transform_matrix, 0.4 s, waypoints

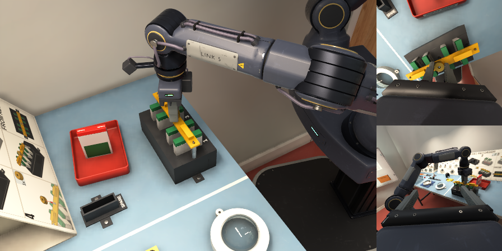R 222 -141 1185, 55 82 -15, 81 -57 -13, 110. L 568 42 982, 0 0 -100, -27 -96 0, 25. Camera 653 658 1603, -13 -67 -73, -97 22 -3
right matrix: 0.197 0.811 0.551 0.222 0.050 -0.570 0.820 -0.141 0.979 -0.134 -0.152 1.185; gripper: 0.110
left matrix: 0.963 -0.269 -0.003 0.568 -0.269 -0.963 -0.002 0.042 -0.002 0.002 -1.000 0.982; gripper: 0.025

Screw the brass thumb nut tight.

right matrix: 0.196 0.811 0.551 0.222 0.050 -0.570 0.820 -0.141 0.979 -0.133 -0.152 1.185
left matrix: 0.947 -0.320 -0.004 0.568 -0.320 -0.947 -0.001 0.043 -0.003 0.002 -1.000 0.981; gripper: 0.040
